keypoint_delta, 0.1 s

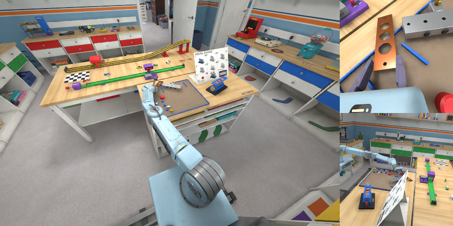R -122 662 906, 30 52 80, 95 -11 -29, 51. Base. Camera 699, 0 75 66, 100 0 0

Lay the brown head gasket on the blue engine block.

R500497500509500497491502503 B500500500
